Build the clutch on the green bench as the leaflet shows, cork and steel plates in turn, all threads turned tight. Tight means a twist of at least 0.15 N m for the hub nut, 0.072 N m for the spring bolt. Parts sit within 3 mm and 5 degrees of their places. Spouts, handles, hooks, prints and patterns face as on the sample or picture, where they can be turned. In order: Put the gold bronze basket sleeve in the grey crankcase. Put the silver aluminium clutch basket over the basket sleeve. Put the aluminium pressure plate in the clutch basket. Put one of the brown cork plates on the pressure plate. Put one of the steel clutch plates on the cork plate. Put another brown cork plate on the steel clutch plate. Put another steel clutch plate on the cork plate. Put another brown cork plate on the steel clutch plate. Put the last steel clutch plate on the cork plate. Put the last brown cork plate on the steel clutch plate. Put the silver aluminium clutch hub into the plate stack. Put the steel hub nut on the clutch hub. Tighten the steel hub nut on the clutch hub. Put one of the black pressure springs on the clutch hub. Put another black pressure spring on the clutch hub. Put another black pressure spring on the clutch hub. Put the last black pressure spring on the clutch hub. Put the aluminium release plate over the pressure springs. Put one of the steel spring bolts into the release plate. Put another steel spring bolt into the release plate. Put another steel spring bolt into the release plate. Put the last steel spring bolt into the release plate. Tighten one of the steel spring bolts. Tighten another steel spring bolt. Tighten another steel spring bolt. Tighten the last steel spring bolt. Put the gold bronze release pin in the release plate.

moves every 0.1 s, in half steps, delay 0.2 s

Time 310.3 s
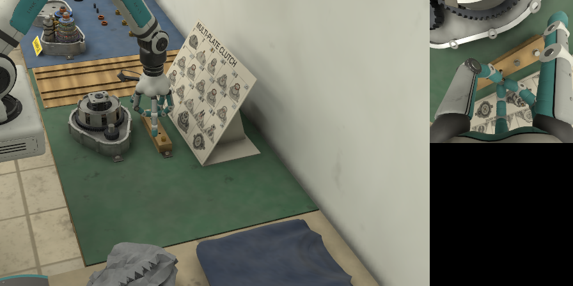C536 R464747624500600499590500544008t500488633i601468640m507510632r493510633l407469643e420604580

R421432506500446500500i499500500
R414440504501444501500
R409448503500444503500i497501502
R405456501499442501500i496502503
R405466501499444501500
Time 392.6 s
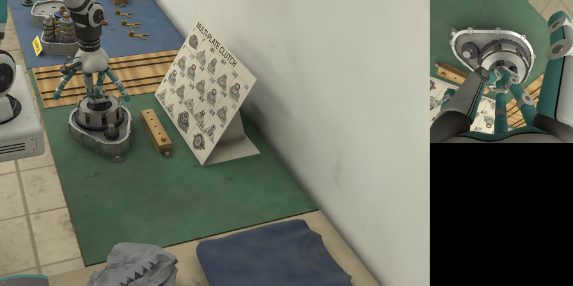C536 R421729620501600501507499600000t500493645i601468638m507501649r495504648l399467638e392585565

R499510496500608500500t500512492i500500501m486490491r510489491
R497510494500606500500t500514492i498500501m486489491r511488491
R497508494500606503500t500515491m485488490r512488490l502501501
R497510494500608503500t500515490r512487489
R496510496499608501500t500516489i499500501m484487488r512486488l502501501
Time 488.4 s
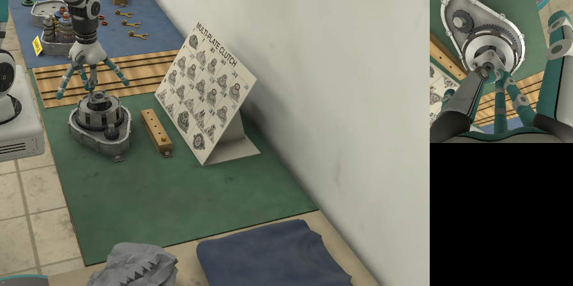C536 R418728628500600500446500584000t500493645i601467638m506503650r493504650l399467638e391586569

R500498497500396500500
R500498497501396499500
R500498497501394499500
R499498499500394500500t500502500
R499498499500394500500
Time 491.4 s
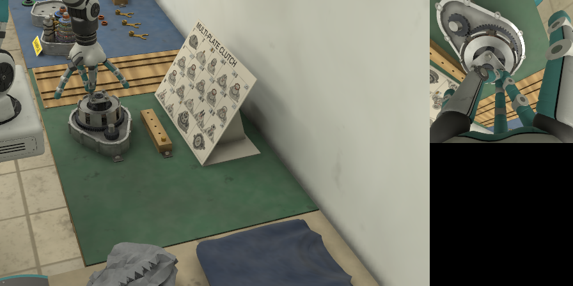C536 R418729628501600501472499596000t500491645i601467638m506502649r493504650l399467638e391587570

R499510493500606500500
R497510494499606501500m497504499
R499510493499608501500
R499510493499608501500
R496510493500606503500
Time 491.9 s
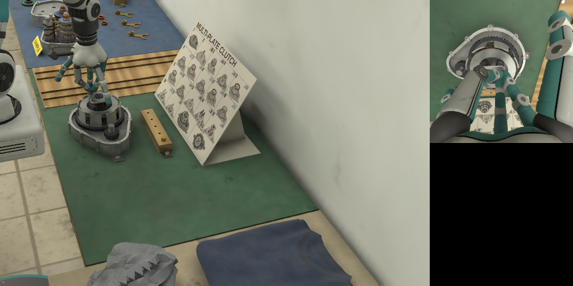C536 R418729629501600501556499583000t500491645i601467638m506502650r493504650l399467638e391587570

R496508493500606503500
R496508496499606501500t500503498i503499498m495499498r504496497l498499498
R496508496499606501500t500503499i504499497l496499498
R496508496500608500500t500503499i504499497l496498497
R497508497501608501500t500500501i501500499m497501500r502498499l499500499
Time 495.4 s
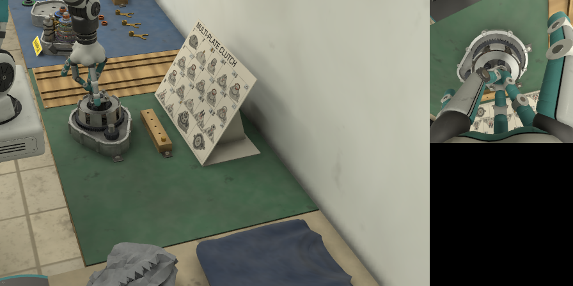C536 R418728628500600500572500570000t500493646i600468638m507502650r495503650l399467638e391586569

R500500497500394500500t500502499r504499498
R499500499501394499500t500502499r504499498
R499498499501396499500l500500499
R500498497499396499500m495500499r503499498
R500498497499394499500t500502499r503499498l500499500
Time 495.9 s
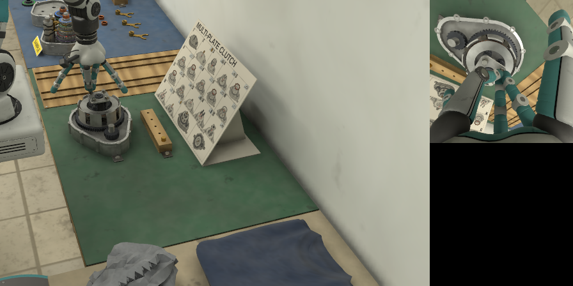C536 R418728628500600501482499598000t500492646i601467638m507501649r495502650l398467638e391586569

R500498497500394500500r503499498
R500498497500396500500r503499498
R500498497500396500500t500501499r503499498l501501500
R499498499500394500500r503499498l499500499
R499500499501394499500r503499498l499500499
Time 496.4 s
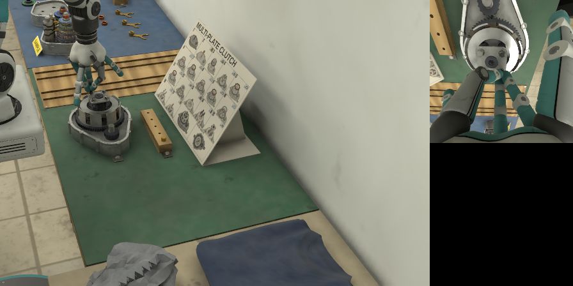C536 R418728628500600500408500540000t500492646i601467639m507502650r494502650l398466638e391586569

R499500499501396499500r503499498l499500500
R500498497500396500500m495500498r503500498l501500501
R500498497500400500500r503500498
R500498497500414500500r502500498l500500499
R500498497500438500500m496500499l499500499
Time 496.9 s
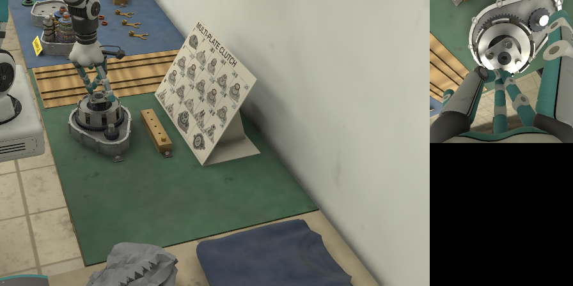C536 R418728628500600500415500447000t500491645i601467639m507502650r494502649l398467638e391586569

R500498497500470500500l500500499
Rt500501499r503499498l501500500
Rl501500501
R499498499501500499500
Rm497501499
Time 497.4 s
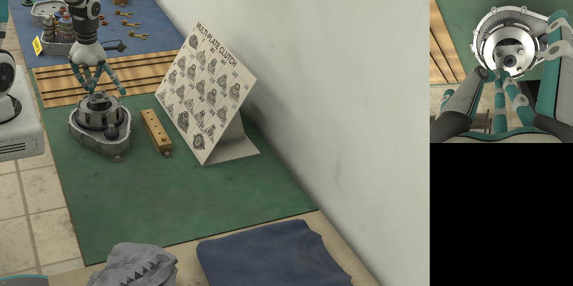C536 R418728628500600500440500420000t500491645i601467639m506501649r493503649l399467638e391586569

R499498499500500500500
R500504497t500501499
R500514497
R500516497500514500500
R500510497500542500500m497502500
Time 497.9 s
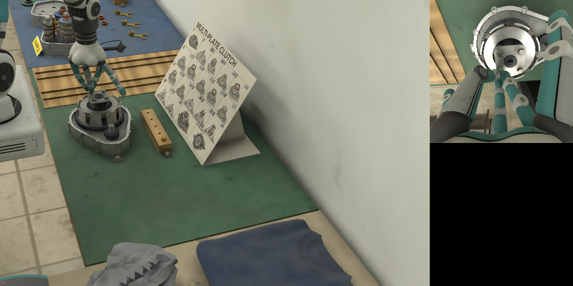C536 R418729628500600500440500420000t500491645i601467639m506501649r493503649l399467638e391586569

R500510497500570500500t500501499m497503499
R501510499500590500500m497503499r504499499
R501510499500602500500t500501499m497503499
R500510497501606501500m498504499
R500510497501606501500t500501499
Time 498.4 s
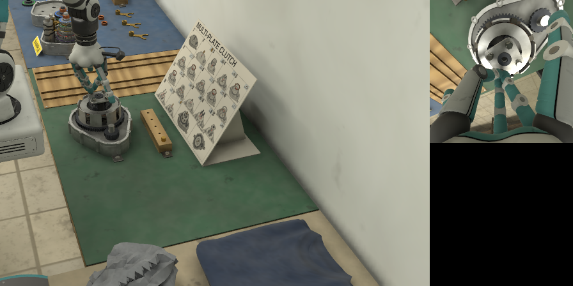C536 R418729628500600500407500463000t500490645i601467639m506500649r493502649l399467638e391587570

R501510496500606500500
R501510496499606501500
R501510496499606501500
R500510494499606501500m496502500
R499510493499606501500
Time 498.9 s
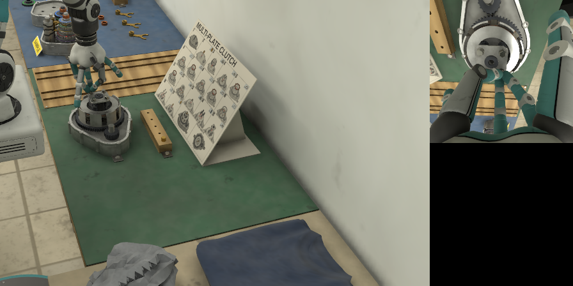C536 R418729628500600501417499556000t500490644i601467639m508502648r494502648l399467638e391587570

R499510493499608501500t500501500
R499510493499608501500m496502500
R499510493499606501500r504500499
R499510493499606501500
R497510494499606501500
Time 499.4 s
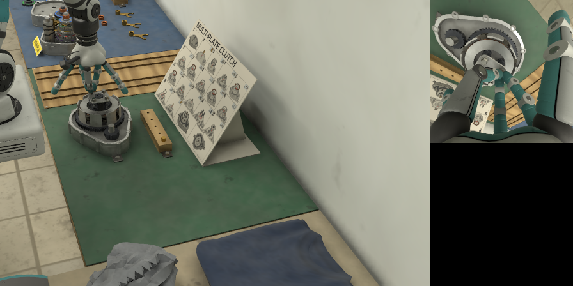C536 R418729628500600501500499600000t500490644i601467639m507502648r494502648l399467638e391587570

R496510493499606501500
R496510493499606501500
R497510494500606503500t500501500
R496510496501608501500m496501499
R496510496500608500500
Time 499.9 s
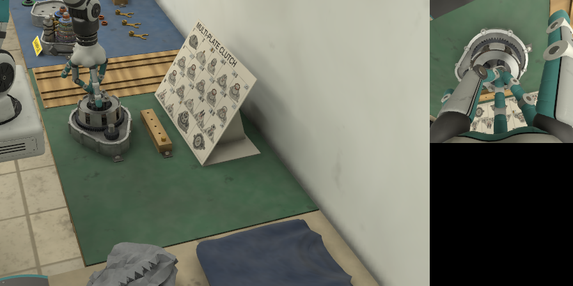C536 R418729628501600500583499556000t500491644i601467639m507503649r494502649l399467638e391587570

R496510496500606503500t500501500
R497510497500606503500m496500501
R497510497501606501500t500502500
R496510499501606501500
R497512497501606501500m496501499
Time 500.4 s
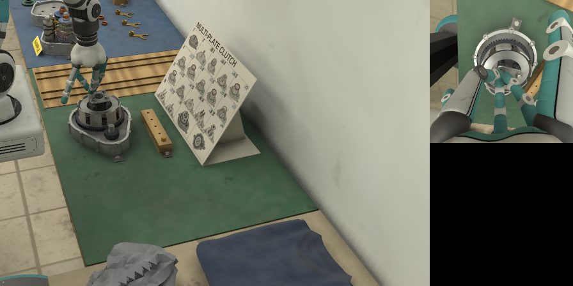C536 R418729628500600500593500463000t500491645i601467639m506503650r493502649l399467638e392587570

R497512497499606501500m496501498
R497512497499608501500m497501498
R499512499501604501500
R499510499501592501500
R499510499500572500500
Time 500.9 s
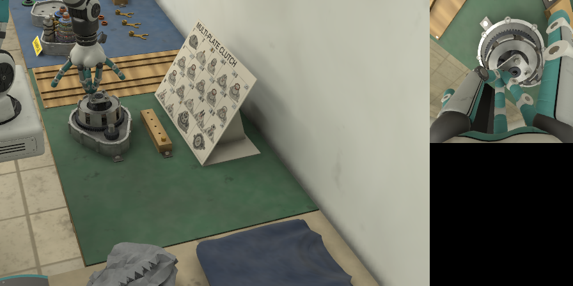C536 R418729628500600500521500402000t500492645i601467639m507503649r494503649l399467638e391587570

R500510497500542500500
hold
Rm495500500
hold
R501508499
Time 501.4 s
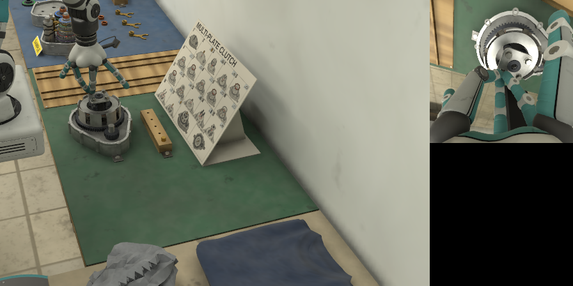C536 R418729628500600500478500402000t500492645i601467639m507503649r494502649l399467638e391587570

R500500497
R499492499500494500500
R499492499500468500500t500502499
R500494497500438500500
R500498497500414500500
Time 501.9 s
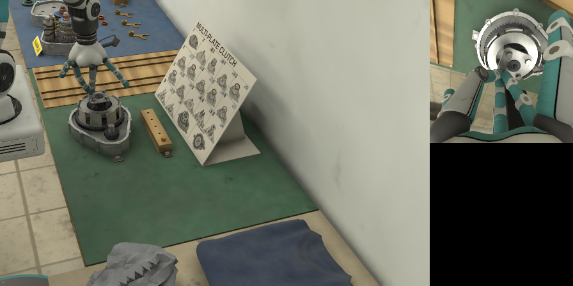C536 R418728628500600500483500401000t500492645i601467639m507504650r494503649l399467638e391587569

R500498497500402500500
R500500497500396500500
R500498497500396500500t500502499
R500498497500396500500
R500498497500394500500
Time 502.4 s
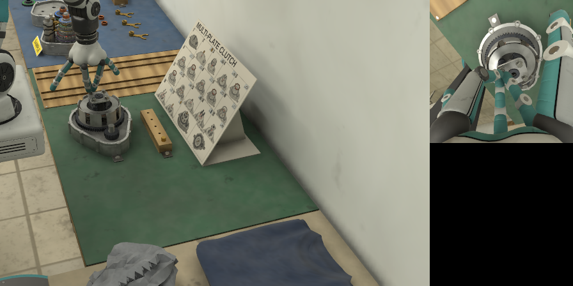C536 R418728628500600500562500422000t500492645i601467639m506504650r494503649l399467638e391586569

R499500499500394500500t500503500
R499500499500394500500
R500498497500396500500
R500498497500396500500
R500498497500394500500
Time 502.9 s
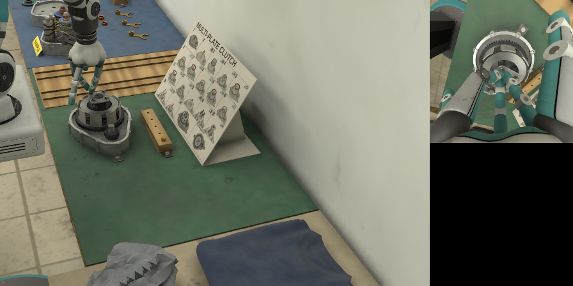C536 R418728628500600500600500498000t500493646i601467639m506504650r493504650l399467638e391586569

R499500499500394500500
R499500499500396500500
R500498497500396500500
R500498497500394500500
R500498497500394500500
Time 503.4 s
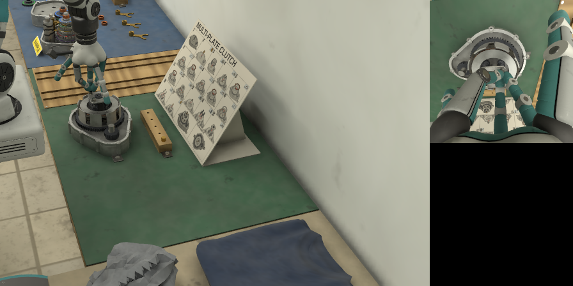C536 R418728628500600500550500587000t500493646i601467639m506505650r493504650l399467638e391586569

R499500499500396500500
R499498499501396499500
R500498497501394499500
R500498497500394500500
R500500497500396500500
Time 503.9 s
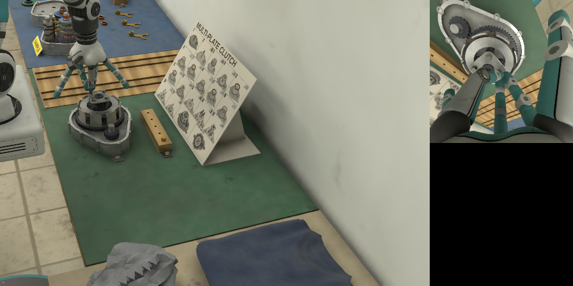C536 R418728628500600501456499590000t500493646i601467639m506505650r493504650l399467638e391586569

R499500499500396500500
R500498497499394499500
R500498497500394497500
R499498499501394499500
R499498499500396500500
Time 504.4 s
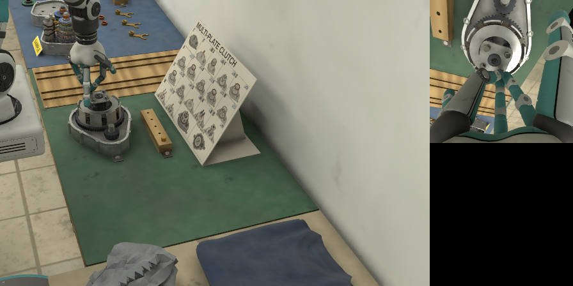C536 R418728628500600500403500523000t500493646i601467639m506505650r493504650l399467638e391586569

R500498497500396500500
R500498497500406500500
R500498497500422500500
R500498497500450500500
hold
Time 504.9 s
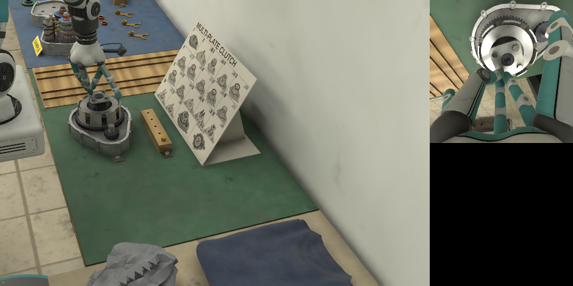C536 R418728628500600500429500430000t500493646i601467639m506505650r493504650l399467638e391586569

hold
hold
R499510499
R499518499500504500500
R499514499500528500500
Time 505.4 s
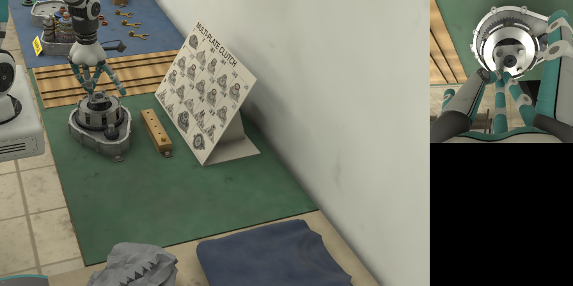C536 R418728628500600500440500420000t500493646i601467639m506505650r493504650l399467638e391586569

R500510500501558499500
R500510500500584500500m496500497
R501510499501600501500t500505497i502500498m493497497r506496497l498500498
R501508499501606501500i503499497m493496497r506495497l497499497
R501508499500606500500i504499497l496499497
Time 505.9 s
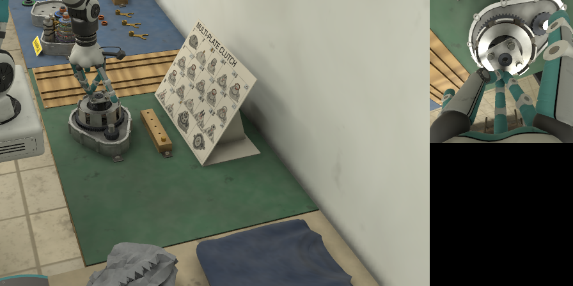C536 R417729628500600500410500456000t500493646i601467639m507504650r494504649l399467638e391587570

R501510499500606500500r507495497
R503510497500608500500i503499498m492495496l497499498
R501510496500608500500
R501510496500606500500r507495496
R501510496500606500500
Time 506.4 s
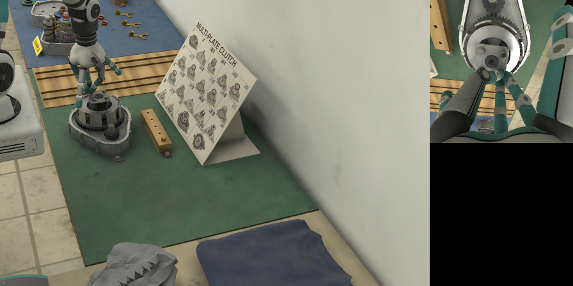C536 R417729628500600501413500550000t500493646i606466635m507503650r494503650l394466635e391587570

R503510494499606501500
R501510493499606501500m491495496
R500510494499608501500
R499510493499608501500
R499510493499606501500t500506497
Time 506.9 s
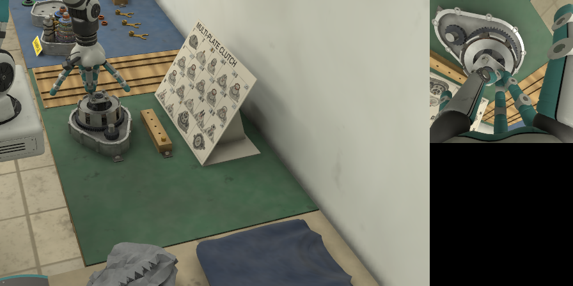C536 R418729628500600501482499598000t500493646i606465635m507503650r494503650l394465635e391587570

R499510493500606500500t500507497m491494496r508494496
R499510493500608500500t500508496i499500501m490493495r509493495l501500501
R497510492500608503500t500509495i499501501m490493494
R497510492500606503500i498501502m490492494r510492494l502501502
R496510493499606501500t500510494i498501502m489491493r510491493l502501502
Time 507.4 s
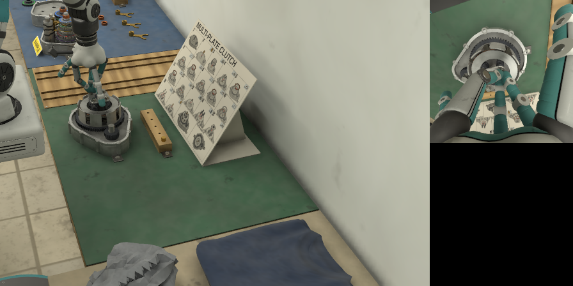C536 R418729628501600501578499562000t500493647i606465635m506502650r494503650l394465635e391587570

R496510496499606501500t500511494i498501502m488490493r511490493l502501502
R496512496500606503500t500508495i495501503m490493494r509493494l505502503
R496512496500608503500t500503498i496501503m493497497r506497497l504501503
R496510496499608501500t500502498i498500501r506498497l501500501
R496510496500606500500i499500501m494498497l501500501
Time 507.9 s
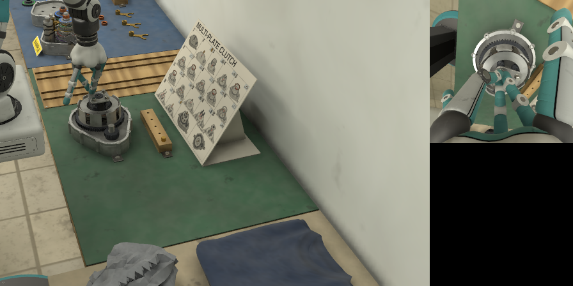C536 R418729628500600501595500470000t500493646i602467638m506502650r494503650l398467638e392587570

R496510499501606501500i501500499m494498498r506497497l498500499
R496510499501606501500l496499497
R497510497501606501500i502500498m494499498
R496510499501598501500i500500499r505497497
R497510500500584500500
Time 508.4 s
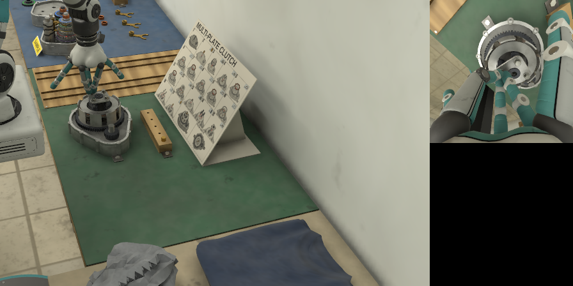C536 R418729628500600500529500404000t500492646i601467638m507502650r494504650l396466637e392587570

R499510499500554500500
R500510500501524501500t500502499
Rt500502498
hold
R497510500500500500500
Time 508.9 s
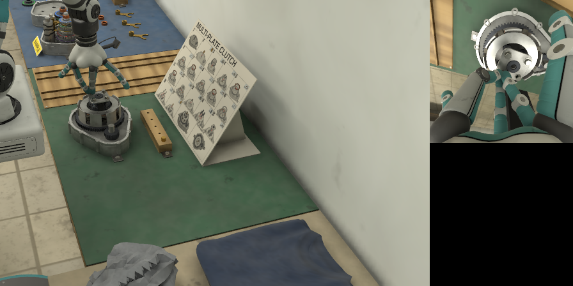C536 R418729628500600500478501402000t500492646i601467638m507502650r494504650l394466636e391587570

R499502501r505497498
R500492500500498500500
R500490500500480500500
R499494499500452500500t500502499m495500499
R500498497500424500500
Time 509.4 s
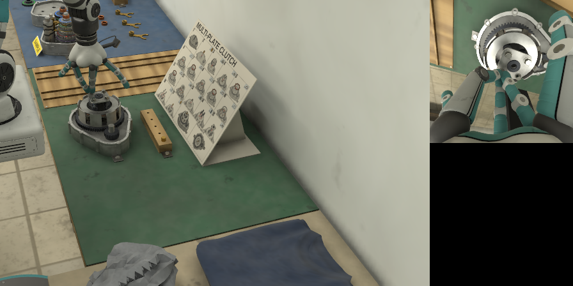C536 R418729628500600500480500402000t500491646i601467638m506502649r494504650l394466636e391587569

R500498497500404500500m495501499
R500498497500394500500
R500498497500392500500
R500498497500392500500
R500498497500392500500
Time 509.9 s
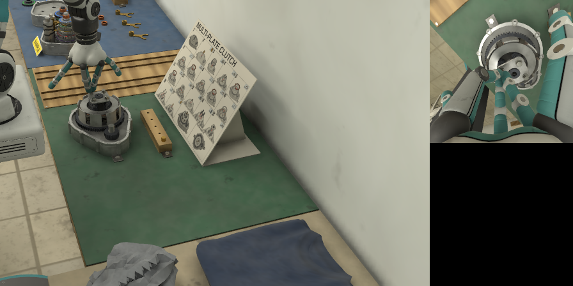C536 R418728628500600500556500417000t500491646i601467638m506502650r494504650l394466636e391586569

R500500497500392500500
R499500499500392500500r504497498
R499498499500392500500
R500498497500392500500
R500498497500392500500m496500499
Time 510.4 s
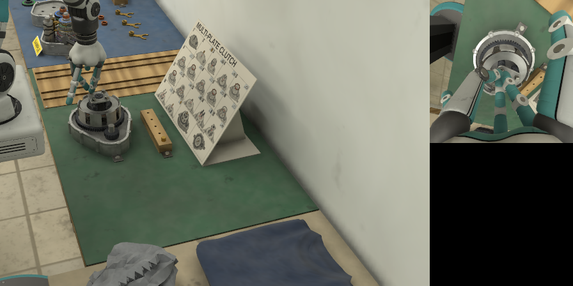C536 R418728628500600500600500503000t500491646i601467638m506502650r493504650l394466636e391586569

R500500497500392500500
R499500499500392500500
R499498499500392500500t500502498m496501499r504497497
R499498499500392500500
R500498497500392500500
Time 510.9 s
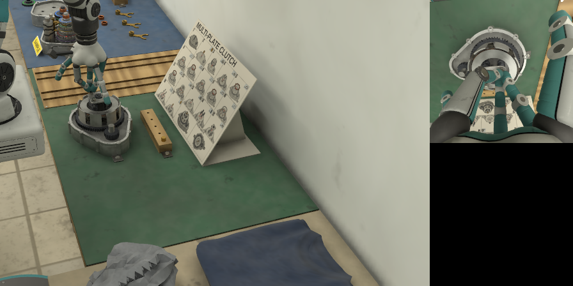C536 R418728628500600500551500586000t500491646i601467638m506502650r493503650l394466636e391586569

R500500497500392500500t500502499
R500498497501392499500
R500498497501392499500t500502499
R500498497499392499500
R499500499499392499500
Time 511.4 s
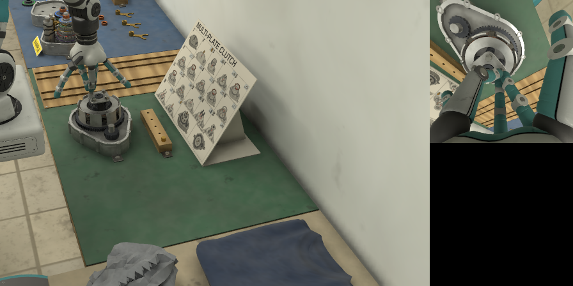C536 R418728628500600501455499589000t500491646i601467638m506501649r493503649l394466636e391586569

R499500499500392500500t500501499
R500498497500392500500
R500498497501392499500m497502499r504498498
R499498499501392499500m497502499
R497498497500392500500m497502499
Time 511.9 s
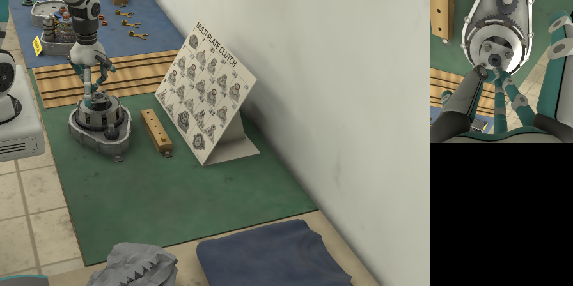C536 R418728628500600500402500520000t500490645i601467638m505501649r493503649l394466636e391586569

R500498497500404500500m497502499
R500498497500420500500m497502499
R500498497500448500500m497502499
R500498497500478500500m497502499
Rm497502499r503498498
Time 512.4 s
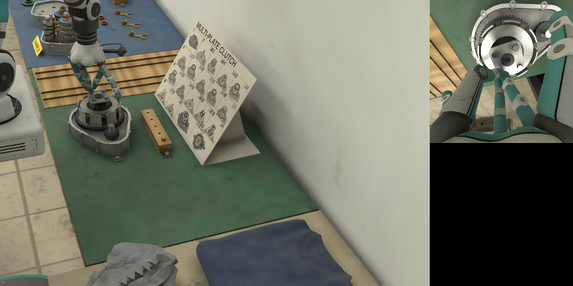C536 R418728628500600500427500432000t500490645i601467638m505501649r493503649l394466636e391586569

Rm497502499
Rm497502499
R499506499m498503499
R499516499
R499516499500520500500m497502498
R499512499501550499500t500501499
R500510500500578500500
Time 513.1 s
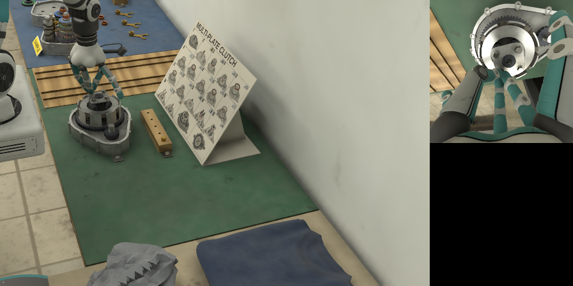C536 R418729628500600500430500428000t500491645i601467638m506502649r493503649l394466636e391587570

R501508499501596501500
R501508499501606501500r503499499
R501510499500610500500
R500510497500610500500r504498499
R501510496500610500500
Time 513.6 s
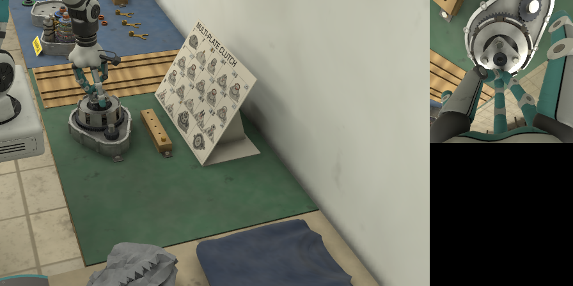C536 R417730628500600501400500491000t500491644i601467638m507502648r493502648l394466636e392587570

R501510496500610500500
R501510496499608501500
R500510494500608503500
R500510494501610501500
R500512494500610500500
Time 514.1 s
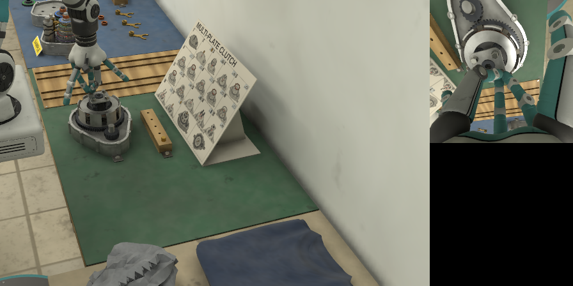C536 R418730628501600501439500579000t500491645i601467638m507502648r493502649l394466636e392587570

R499512493499610501500t500502500m496501501
R499512493499610501500
R499512493499610501500
R499514493499608501500t500502499m496502500
R499514493500610503500m497502499
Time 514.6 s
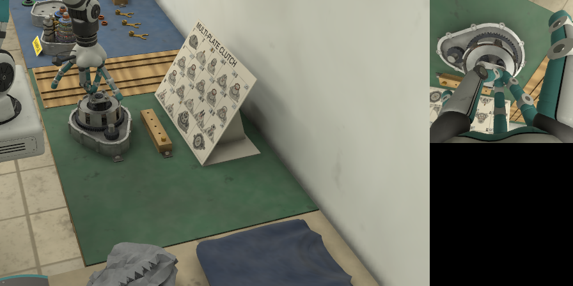C536 R418730628501600501534499594000t500490645i601467638m506501648r493501649l394466636e392587570

R496514493500610503500m497503499
R496514493499610501500
R497514494499610501500
R496514496500610503500t500501499r505499498
R496514496501608501500
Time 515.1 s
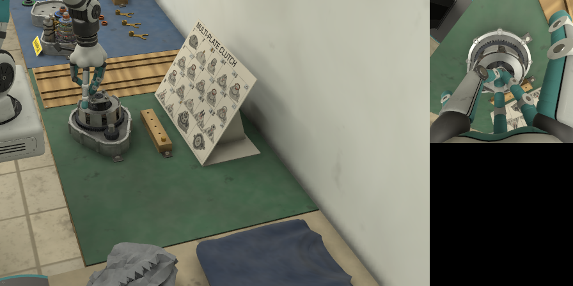C536 R418730628501600501598499522000t500491645i601467638m506502648r493502649l394466636e392587570

R496514496500608500500m495500500
R494514497499610501500
R496514499500610503500t500502500r505496498
R497514497501610501500t500505499i502499499m492499499r507492496l499499499
R496512496501610501500t500507497i503499499m491499498r507488494l498499498
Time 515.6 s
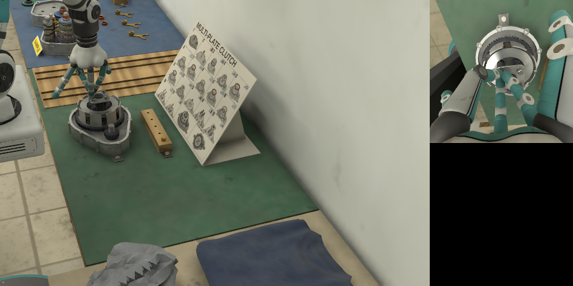C536 R418730628501600500571500430002t500490645i601467638m508501648r494507650l394466636e392587571

R494510497501598501500t500508497m490498497r506487494
R494510497500582500500t500507497m489498496r505486493
R494510497499554501500t500506497m488497495r504485493
R497510497499524501500t500507496i501500499m486495494r504483492
Rt500508496m485494493r503481492
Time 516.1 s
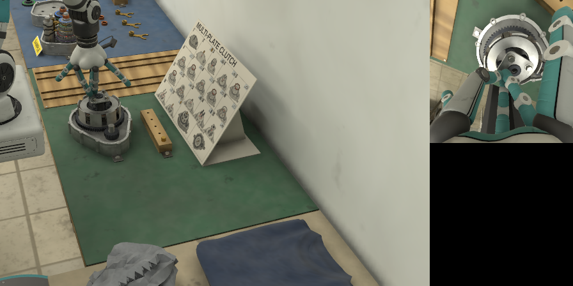C536 R418730628501600501489501401001t500495644i605466636m509499649r500511651l395466636e392587571

Ri500500499m484493493l498500498
Rt500509495i498500501m483492492r504479491
R497502494t500510495i497501502m482491491r504478490l498500499
R497490494t500511493i497501502m483491491r505477489
R497476497t500513492i497501502r506480489
